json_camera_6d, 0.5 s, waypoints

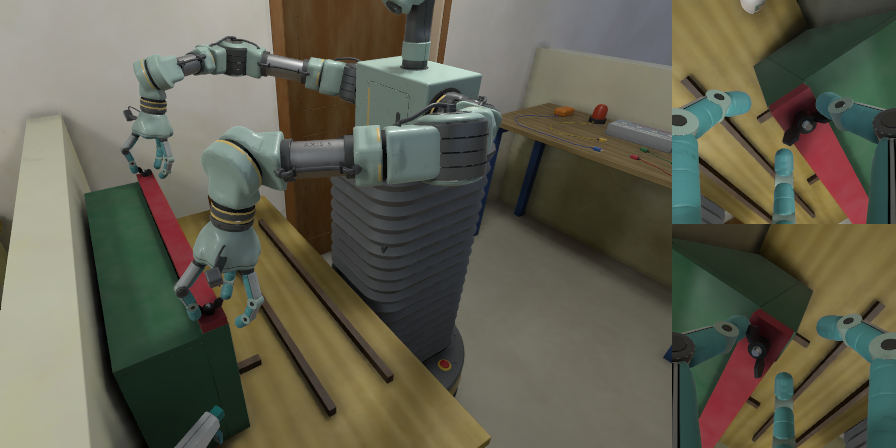R -483 -145 1036, -22 88 41, 82 -6 56, 62, tips 0 -39 147, 34 19 147, -33 19 146. L -179 129 616, -22 88 41, -83 6 -56, 61, tips 0 38 146, 34 -19 147, -34 -20 147. Base. Camera 764, 0 -84 -55
{"right": {"position": [-0.483, -0.145, 1.036], "rotation": [-0.522, -0.466, 0.714, 0.824, -0.059, 0.564], "gripper": 0.062, "thumb": [0.000, -0.039, 0.147], "index": [0.034, 0.019, 0.147], "middle": [-0.033, 0.019, 0.146]}, "left": {"position": [-0.179, 0.129, 0.616], "rotation": [0.519, 0.466, -0.716, -0.826, 0.058, -0.561], "gripper": 0.061, "thumb": [0.000, 0.038, 0.146], "index": [0.034, -0.019, 0.147], "middle": [-0.034, -0.020, 0.147]}, "base": [0.000, 0.000, 0.000]}

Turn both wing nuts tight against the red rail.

{"right": {"position": [-0.439, -0.149, 1.043], "rotation": [-0.521, -0.467, 0.714, 0.824, -0.059, 0.563], "gripper": 0.062, "thumb": [0.000, -0.040, 0.147], "index": [0.034, 0.020, 0.146], "middle": [-0.034, 0.019, 0.146]}, "left": {"position": [-0.180, 0.128, 0.618], "rotation": [0.519, 0.466, -0.717, -0.826, 0.056, -0.562], "gripper": 0.062, "thumb": [0.000, 0.040, 0.147], "index": [0.034, -0.019, 0.147], "middle": [-0.034, -0.020, 0.147]}, "base": [0.000, 0.000, 0.000]}
